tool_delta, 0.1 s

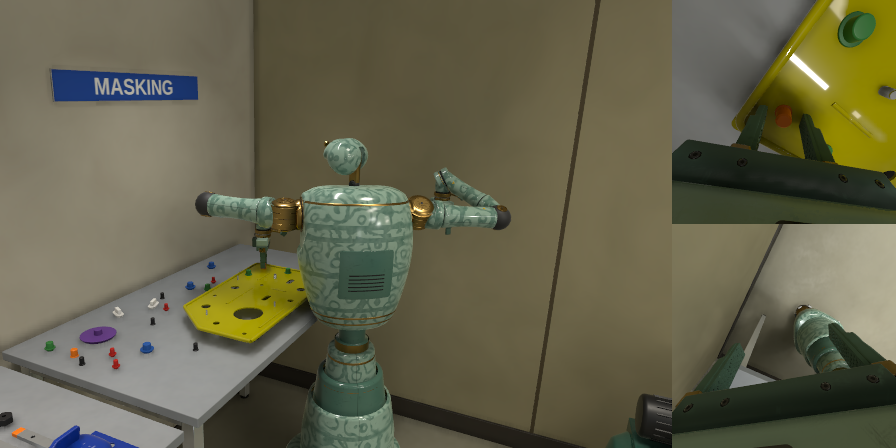R 452 553 2056, 1 100 -1, 37 -1 -93, 110. L -280 728 2038, 1 100 0, 3 0 -100, 43. Base. Camera 794, 1 26 97, 100 -3 0

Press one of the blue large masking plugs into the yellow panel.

R500500500500500500500 L495497484 B500500500
